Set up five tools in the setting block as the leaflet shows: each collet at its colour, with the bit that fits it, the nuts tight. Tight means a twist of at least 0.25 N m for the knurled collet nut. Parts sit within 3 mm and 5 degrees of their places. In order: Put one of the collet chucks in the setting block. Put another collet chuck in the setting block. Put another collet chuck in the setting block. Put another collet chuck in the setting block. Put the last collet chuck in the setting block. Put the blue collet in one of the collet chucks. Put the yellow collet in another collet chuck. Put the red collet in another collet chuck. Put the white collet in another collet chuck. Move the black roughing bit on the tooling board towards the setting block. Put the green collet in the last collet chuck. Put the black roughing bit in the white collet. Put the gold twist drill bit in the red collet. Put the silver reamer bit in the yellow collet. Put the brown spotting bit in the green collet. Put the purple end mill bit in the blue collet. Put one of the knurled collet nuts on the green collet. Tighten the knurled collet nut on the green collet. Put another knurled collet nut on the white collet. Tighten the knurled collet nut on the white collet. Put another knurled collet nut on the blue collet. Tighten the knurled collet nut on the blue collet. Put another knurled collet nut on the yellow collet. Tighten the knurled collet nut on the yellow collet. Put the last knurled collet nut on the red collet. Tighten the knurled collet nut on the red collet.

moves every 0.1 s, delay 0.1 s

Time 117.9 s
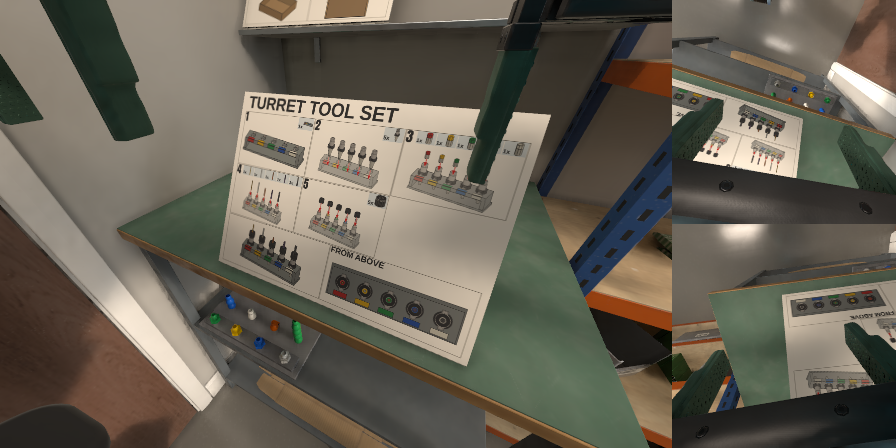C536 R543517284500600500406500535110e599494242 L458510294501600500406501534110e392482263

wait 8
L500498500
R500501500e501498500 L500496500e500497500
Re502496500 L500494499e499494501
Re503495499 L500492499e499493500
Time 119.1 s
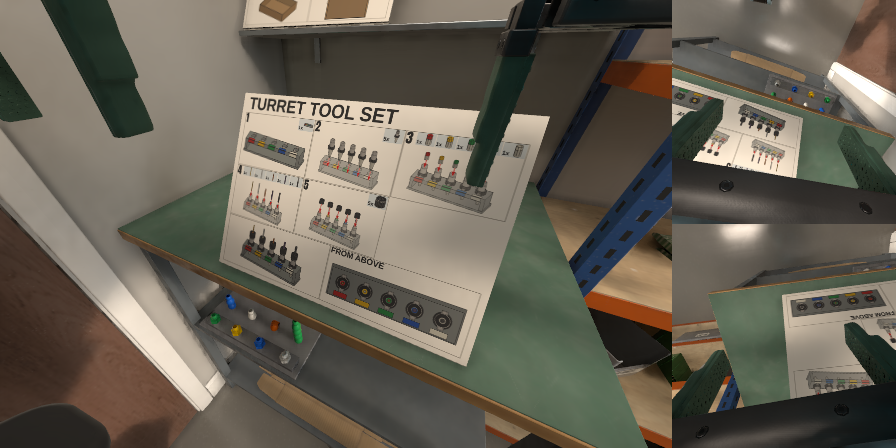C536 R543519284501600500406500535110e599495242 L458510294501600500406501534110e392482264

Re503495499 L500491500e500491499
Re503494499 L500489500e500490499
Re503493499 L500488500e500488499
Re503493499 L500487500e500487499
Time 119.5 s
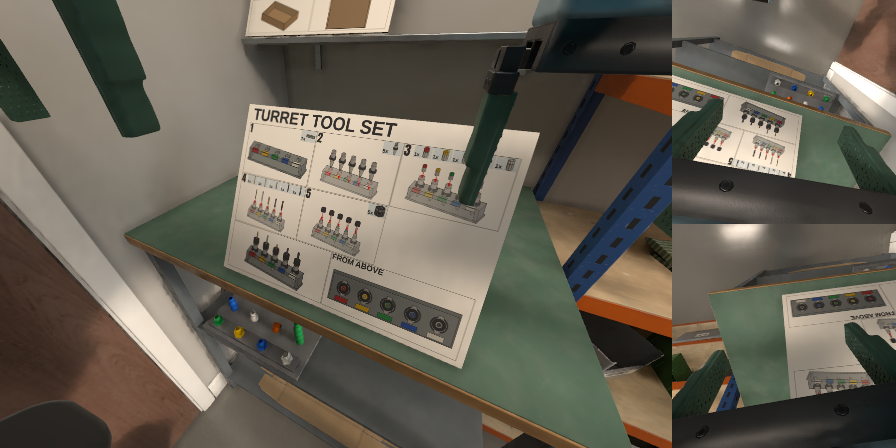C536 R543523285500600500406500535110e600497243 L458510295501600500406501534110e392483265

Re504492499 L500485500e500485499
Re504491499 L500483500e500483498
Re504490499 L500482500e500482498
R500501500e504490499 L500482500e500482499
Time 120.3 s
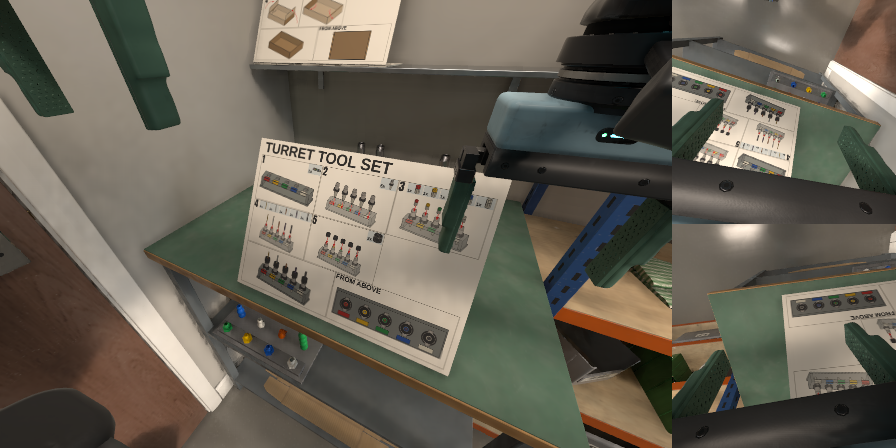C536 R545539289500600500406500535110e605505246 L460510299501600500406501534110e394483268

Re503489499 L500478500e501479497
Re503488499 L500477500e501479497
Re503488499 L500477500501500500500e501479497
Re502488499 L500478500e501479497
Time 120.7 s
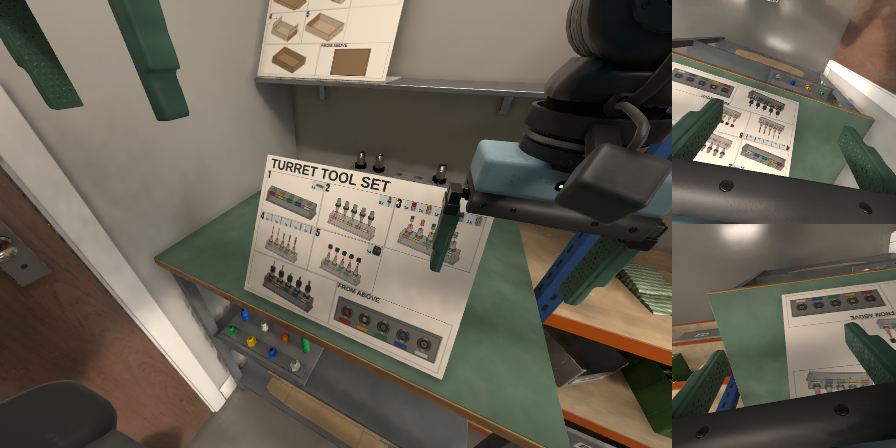C536 R546548292501600500406500535110e607509248 L461509301501600500406501534110e396483269

Re502488499 L501479499e501479497
Re502488499 L500479499e501479497
Re501487498 L500480500e500479497
Re501487498 L500481500e500478497
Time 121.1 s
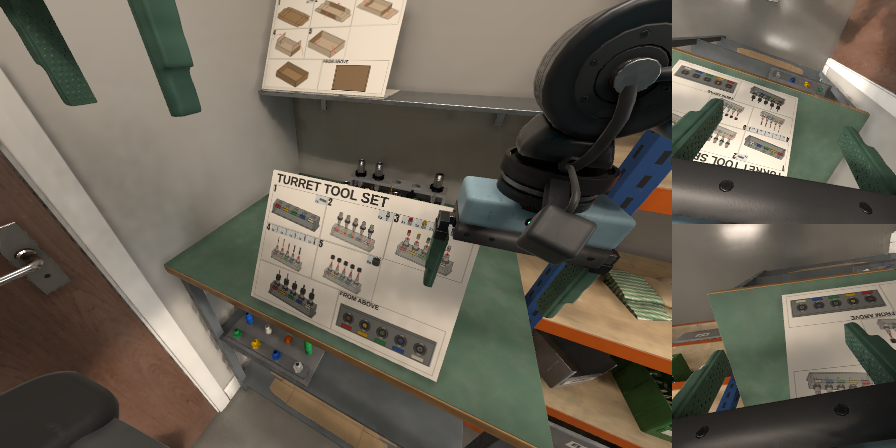C536 R547559295501600500406500535110e609512251 L462509304501600501406501534110e398482270

R499500499e500486498 L500481500e500477496
Re500485497 L500480500e500477496
Re499485497 L500481500e500477496
Re498485496 L500482500e499477495
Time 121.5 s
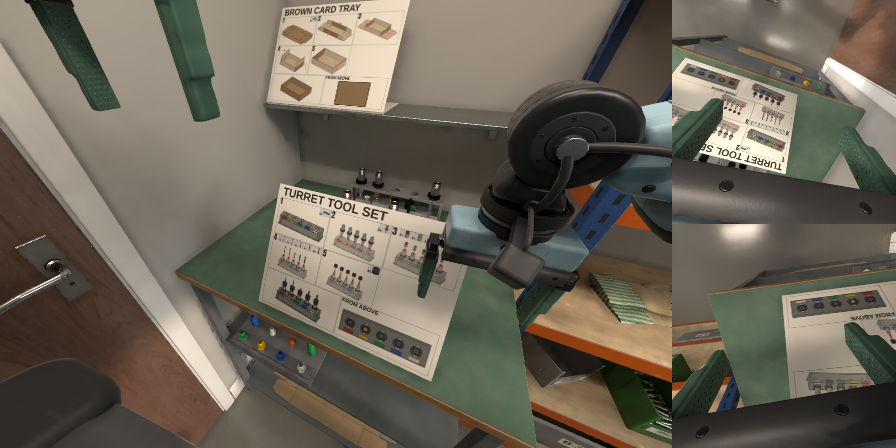C536 R548568299501600500406500535110e610517254 L463511308501600501406501534110e399484273

Re497485496 L500484500e499477495
Re497486496 L500486500e499479495
Re497489496 L500487500e500483495
R500500500e498491496 L500489501e501486496
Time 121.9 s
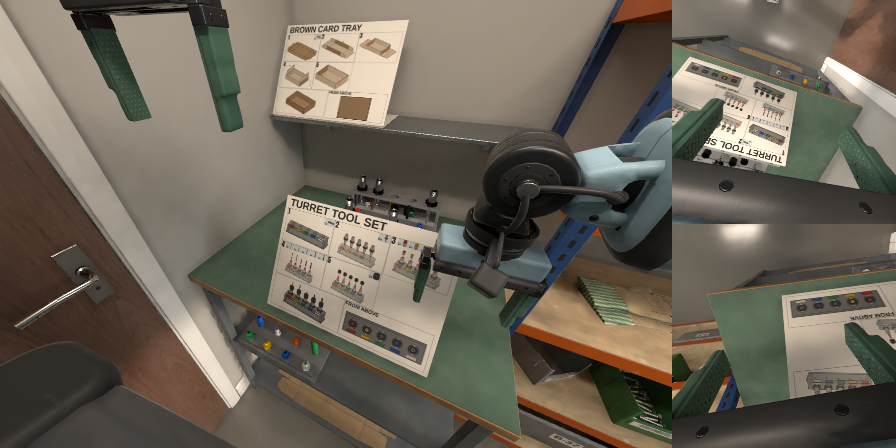C536 R550579305501600500406501535110e611521259 L465514314501600501406500534110e402484277

Re498492496 L500490501e501488497
R500497500 L500491500e501490497
L501494500e501493498
L501496501e501495499
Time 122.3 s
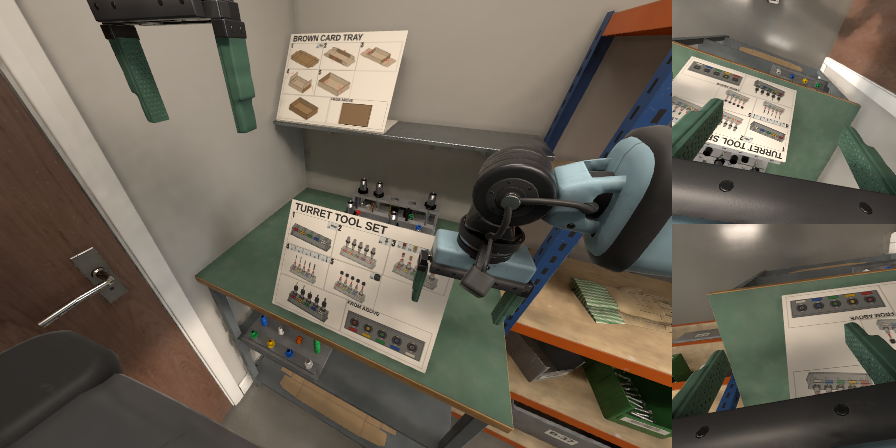C536 R552583309501600500406501535110e611523261 L467516319501600501406500534110e404484280

L500497501499500500500e501497499
L500500501
hold
hold
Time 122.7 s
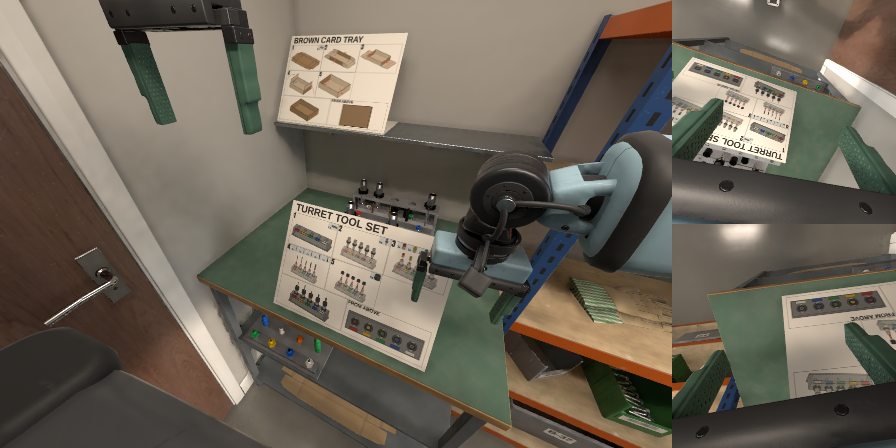C536 R552585310501600500406501535110e611523262 L467516320501600499406501534110e405484281

hold
hold
hold
L499499500
L497498500501499500500
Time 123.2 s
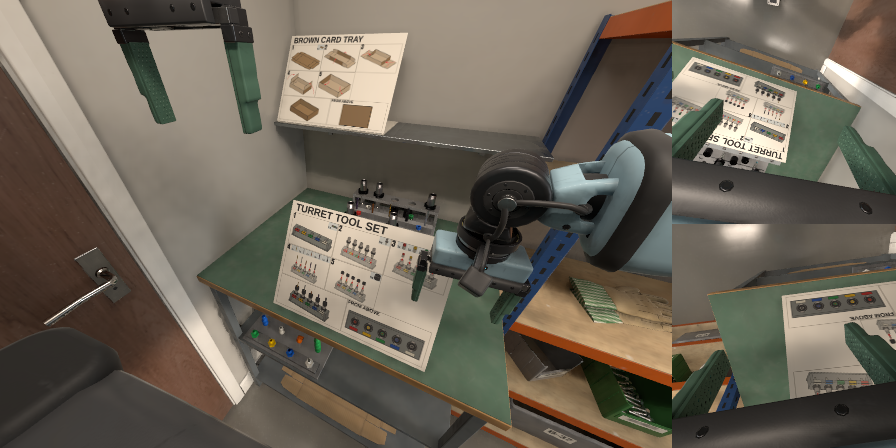C536 R552584310501600500406500535110e611523262 L467516320501600500406501534110e405484281

L494498500501498499500
L492498500501497499500
L489498501501495499500e493500493
L486497502501494499500e492499490
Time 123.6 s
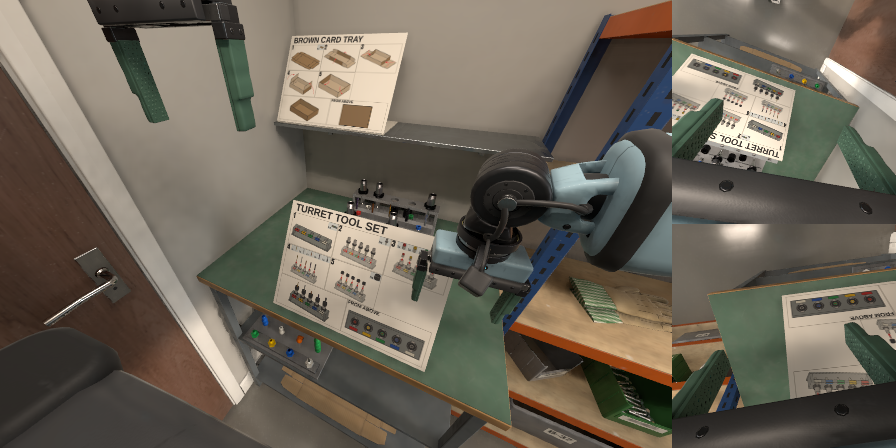C536 R552584310501600500406500535110e611523262 L465516320501600501405501531110e403484280

L484496501502494499500e490500490
L482497501502493499500e489502489
L479497501502492499500e487503488
L477497501502491499500e486505488
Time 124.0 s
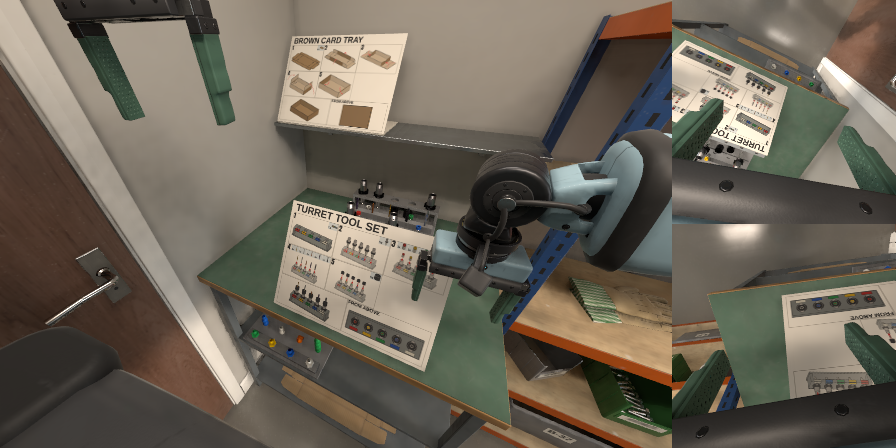C536 R552585310501600500406500535110e611523262 L457515321503600504402502520110e397485274

L475497500502490498500e484505485
L473499500501489497500e483507485
L472499499502489497500e482508484
L471501499501489497500e481510484
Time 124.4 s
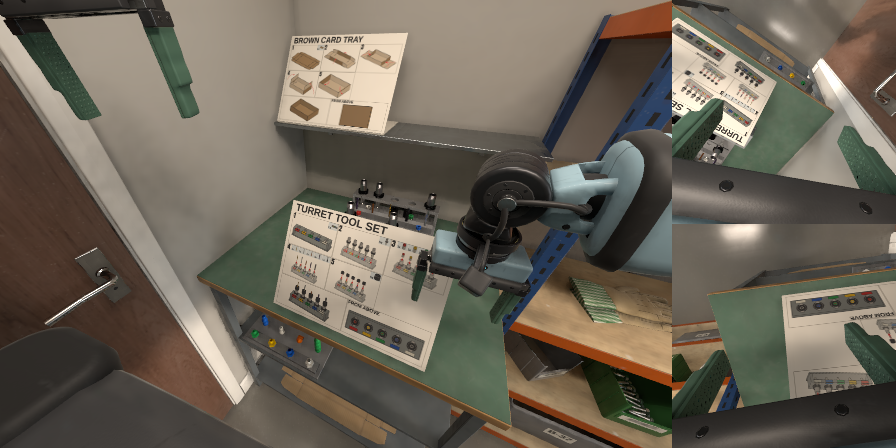C536 R552584310501600500406500535110e611523262 L448514321505600506400505507110e391487269

L470502498501489496500e481512484
L469504497501488496500e480515484
L469507497500488495500e480517485
L470508496499489494500e480518485
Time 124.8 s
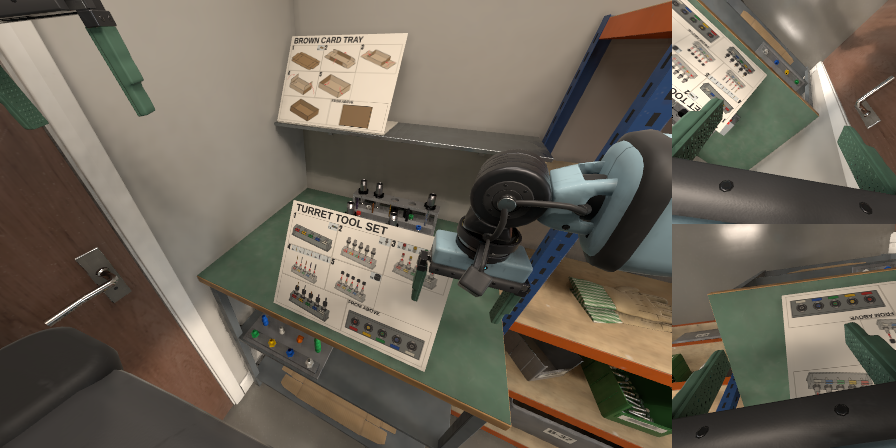C536 R552585310501600500406500535110e611523262 L434515320510599509401511490110e383493262

L472511496499489494500e481520486
L473513496499489494500e481522488
L475515496498489494500e482524490
L478517496497490494500e483525491
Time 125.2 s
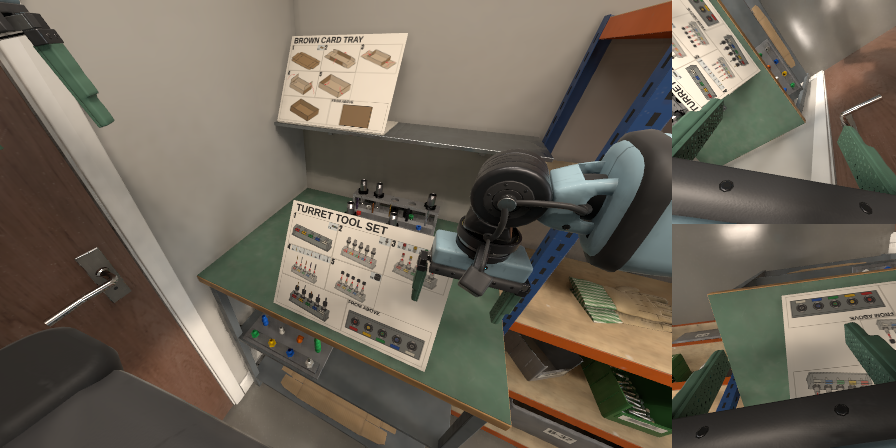C536 R552584310501600500406500535110e611523262 L422520319518598510406520473110e374502256

L481520497497492493500e484527494
L484521498497493493500
L488522499496493493500
L493523500496494494500e489529502
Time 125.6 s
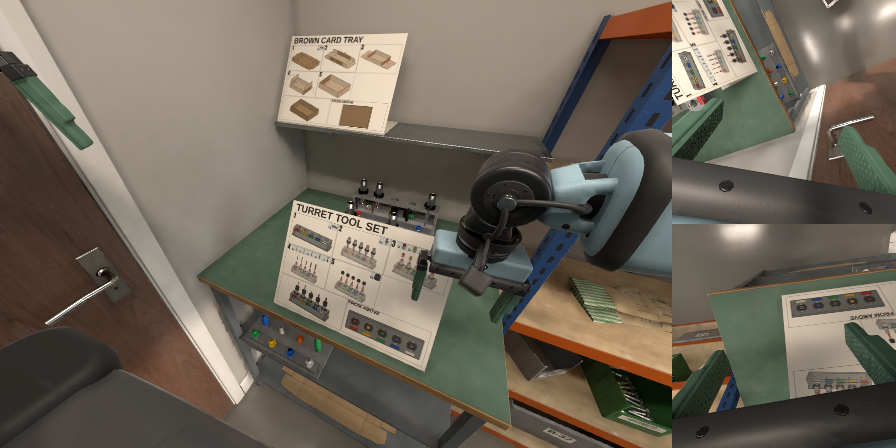C536 R552584310501600500406500535110e612523262 L413528317527596509413529460110e366515254

L497523501496496494500e491529505
L501523501495497494500e493528508
L504521502495497495500e494527511
L507520503496498496500e496526513
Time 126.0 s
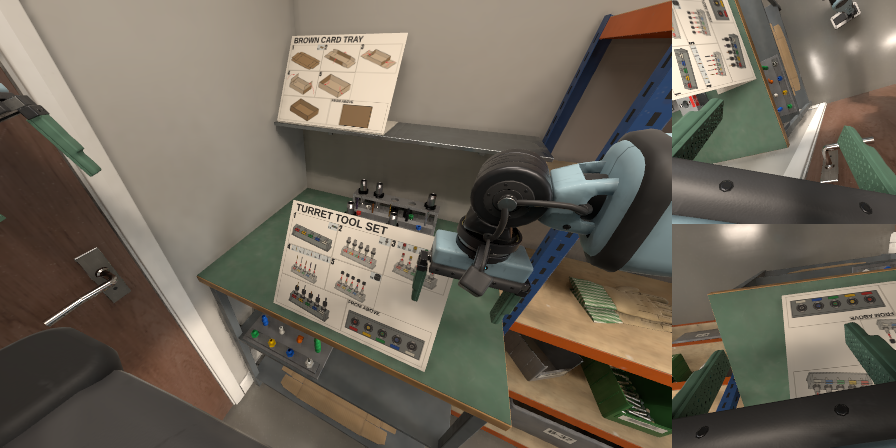C536 R552584310501600500406500535110e611523262 L411538317536593505420534451110e362527255

L511520503496500497500e498524515
L515519504496501498500e500522518
L517515504497501498500e502518519
L519514504497502499500e503517520
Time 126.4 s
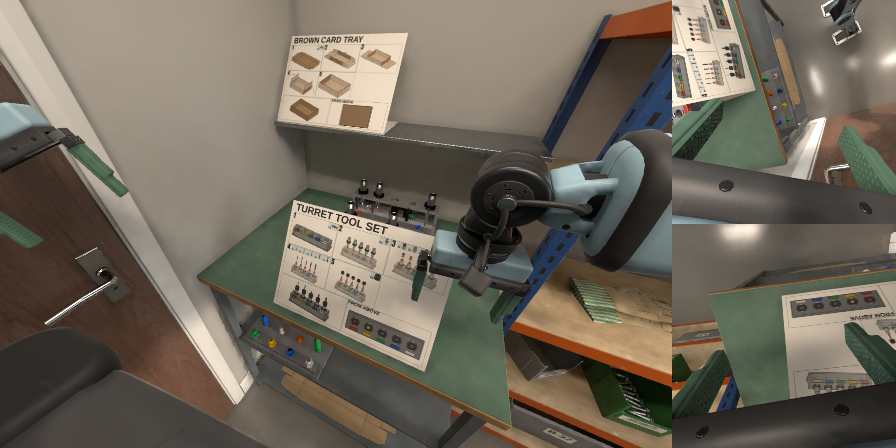C536 R552584310501600500406500535110e611523262 L416547319541591500422535448110e361538262

L520512503497503500500e505514523
L521509503498503501500e506510523
L521508503498503503500e507506522
L521507502499503504500
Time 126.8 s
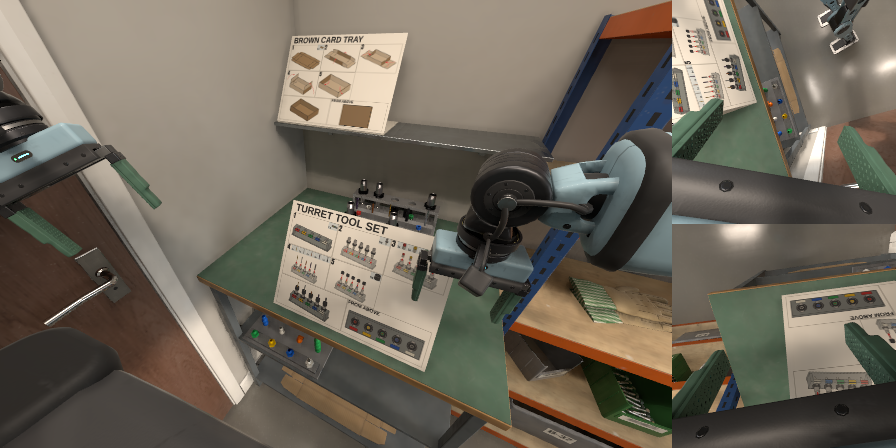C536 R552584310501600500406500535110e611523262 L425552320541591494420533450110e363544271

L521505501500503504500
L520503501500502504500e509499520
Re499498500 L519502500500502505500e509494518
L517501500501502506500e508491517
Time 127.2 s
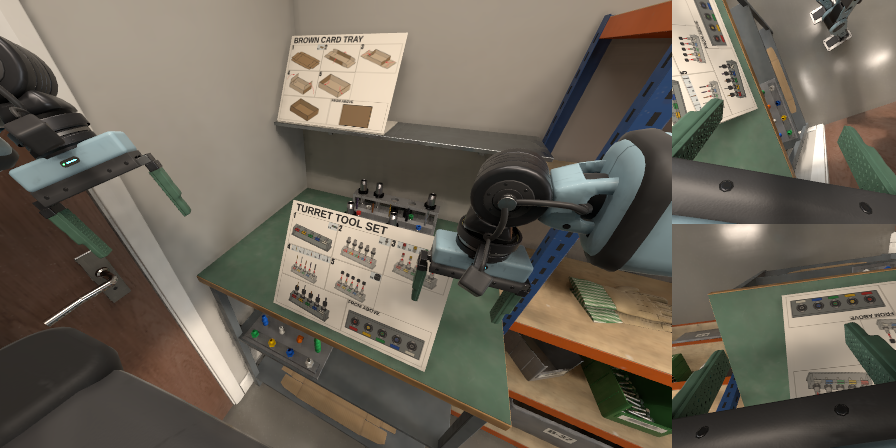C536 R552584310501600500406501535110e611523262 L434555321535593492416527453110e367545281

L517501500502502507500e509489518
L515499499503502507500e509488515
L512499499503501507500e508488513
L511499499503501507500e508486512
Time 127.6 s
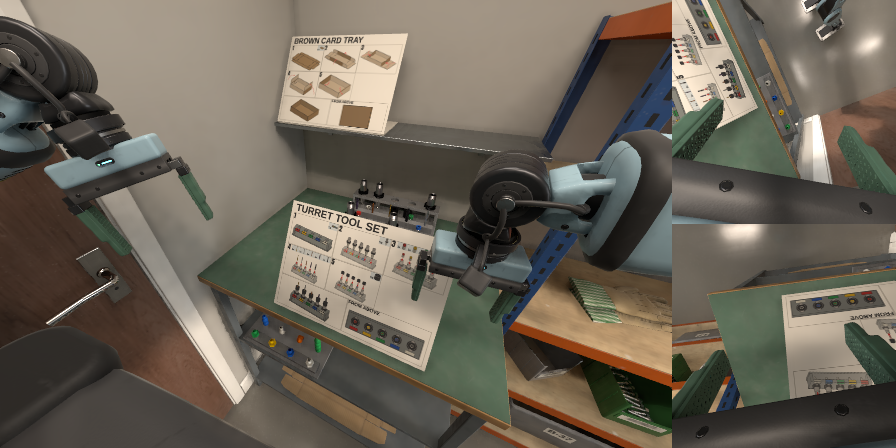C536 R552585310501600500406500535110e611523262 L442555321524597494412519456110e372539289

L509498499503500507500e508486510
Re500500500 L507498499503500507500e508485507
L506498499503499507500e508485505
L505497500503499506500e507486504
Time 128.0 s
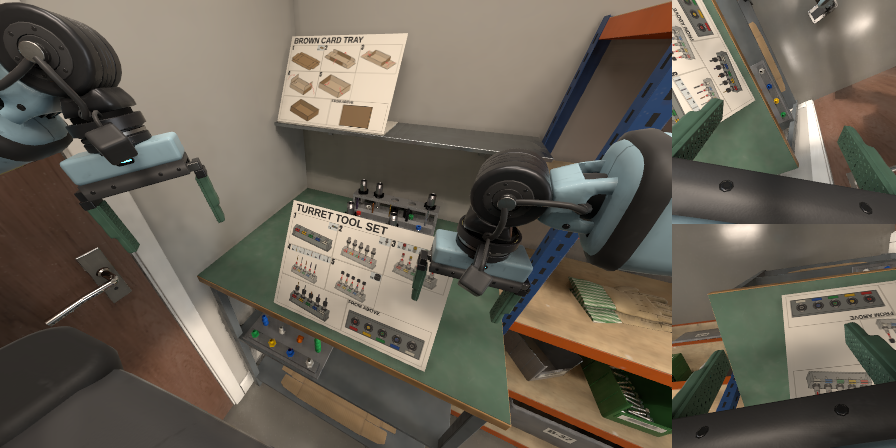C536 R552584310501600500406501535110e611523262 L446555321513599498410511457110e376532292

L503497500504499506500e506487503
L502498499504499506500
L502498499503499505500e505488501
L501498500502499504500
